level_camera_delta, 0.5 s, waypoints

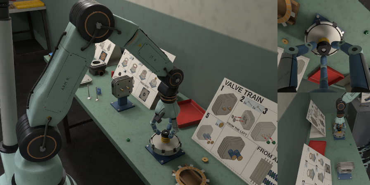R 113 667 842, 0 100 0, -53 0 85, 41, tips 0 -28 146, 25 14 146, -25 14 146. Base. Camera 769, 0 50 87, 100 -1 0

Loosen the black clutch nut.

R500500500500618500501t500500500i500500500m500501500
